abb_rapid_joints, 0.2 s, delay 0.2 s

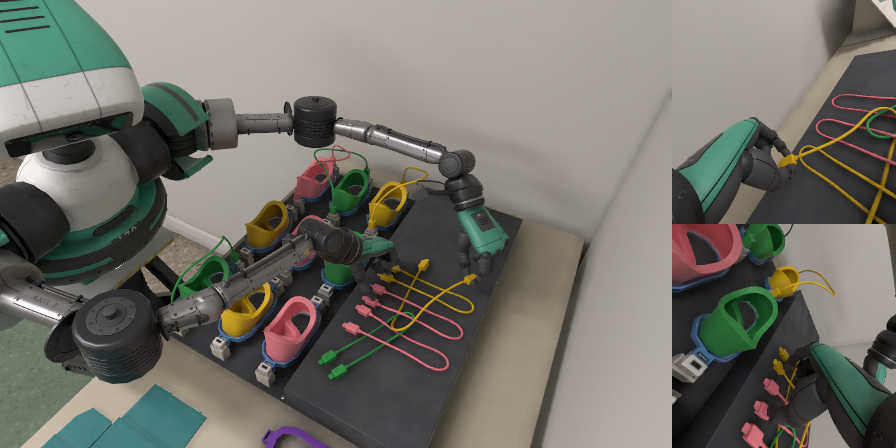R joints 98 -3 -92 71 73 -44 -19, 546 239 26, 44 1 -90, -2 100 1, 38, tips 14 11 124, 15 84 125, 7 44 74, -10 40 66, -21 39 60. L joints 94 49 -77 57 104 -55 -27, 705 319 58, 6 -11 -99, -86 50 -11, 3, tips 16 -35 124, 18 -60 125, 7 -45 63, -10 -42 56, -22 -42 51. Torso joints 178. Base. Camera 776 -330 740, -37 64 -67, 86 51 0
T_ROB_R: MoveAbsJ [98.0,-3.2,-91.9,71.0,73.3,-44.2,-19.4], vmax, fine, tool0;
T_ROB_R: g_MoveTo 37.6;
T_ROB_R: Set_thumb [14.3,11.3,124.3];
T_ROB_R: Set_index [15.4,84.3,125.3];
T_ROB_R: Set_middle [6.6,43.5,74.1];
T_ROB_R: Set_ring [-10.1,39.9,66.0];
T_ROB_R: Set_little [-21.3,38.9,59.8];
T_ROB_L: MoveAbsJ [94.1,48.7,-76.8,57.3,103.8,-55.1,-27.5], vmax, fine, tool0;
T_ROB_L: g_MoveTo 2.7;
T_ROB_L: Set_thumb [15.6,-34.8,123.9];
T_ROB_L: Set_index [18.0,-59.8,125.1];
T_ROB_L: Set_middle [6.7,-45.3,62.6];
T_ROB_L: Set_ring [-10.4,-42.0,55.9];
T_ROB_L: Set_little [-22.1,-41.8,50.8];
Set_torso [177.6];
Set_base [0.0,0.0,0.0];

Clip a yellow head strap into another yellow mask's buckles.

T_ROB_R: MoveAbsJ [97.4,-3.2,-92.2,70.4,73.4,-43.7,-19.9], vmax, fine, tool0;
T_ROB_R: g_MoveTo 38.5;
T_ROB_R: Set_thumb [18.3,10.4,125.1];
T_ROB_R: Set_index [15.7,84.1,125.4];
T_ROB_R: Set_middle [6.6,43.6,74.1];
T_ROB_R: Set_ring [-10.1,39.9,65.8];
T_ROB_R: Set_little [-21.0,38.8,59.8];
T_ROB_L: MoveAbsJ [96.6,55.3,-77.2,75.0,96.4,-48.8,-15.3], vmax, fine, tool0;
T_ROB_L: g_MoveTo 0.3;
T_ROB_L: Set_thumb [19.4,-56.0,115.7];
T_ROB_L: Set_index [19.4,-39.8,116.4];
T_ROB_L: Set_middle [6.7,-45.4,62.4];
T_ROB_L: Set_ring [-10.2,-41.9,56.1];
T_ROB_L: Set_little [-21.6,-41.4,51.0];
Set_base [0.1,-0.2,0.0];
